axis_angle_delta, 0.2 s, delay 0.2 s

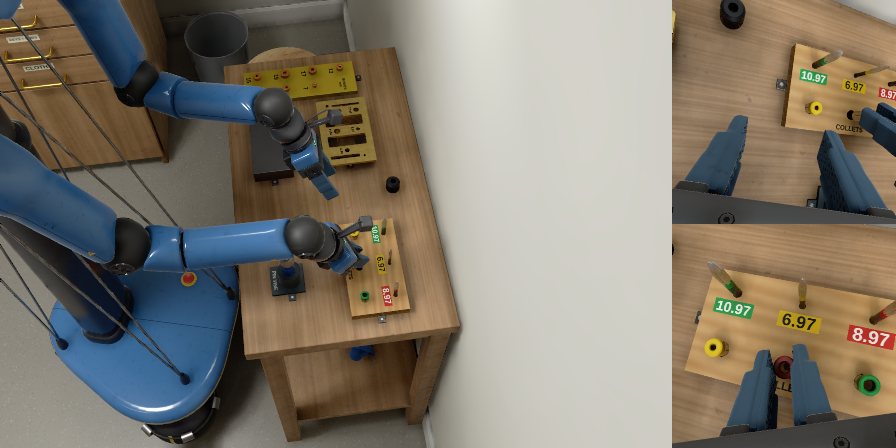R 616 -32 72, 40 32 -86, 62 -78 0, 17. L 536 103 135, 47 -13 -87, 23 -94 26, 60. Base. Camera 693 -716 1398, -9 49 -87, 99 14 -2

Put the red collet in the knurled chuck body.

right position: -3.8 -0.9 6.1; rotation: 0.03 0.03 1.00 0.5; gripper: 0.0
left position: 0.0 0.0 0.0
base: 0.0 0.0 0.0
